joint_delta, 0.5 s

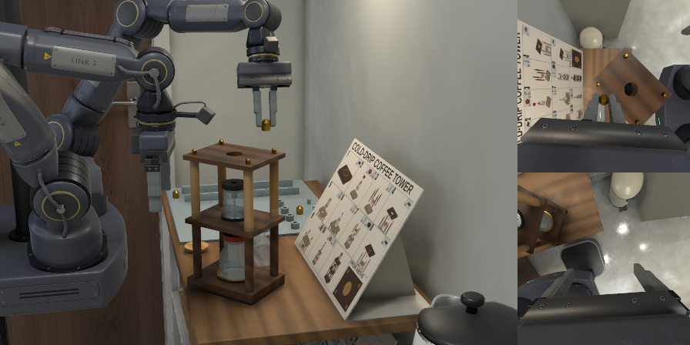R joints -2 -22 -10 119 -24 80 7, 241 -336 293, 0 0 -100, -20 -98 0, 110. L joints -38 42 -2 58 2 82 -59, 480 -106 364, -3 -33 -94, -100 9 0, 18. Torso joints 506. Base. Camera 172 -1631 712, 18 94 -28, 98 -19 -1

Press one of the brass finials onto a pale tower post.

R500500500499501501500500 L483553480465520480505491 B500500500
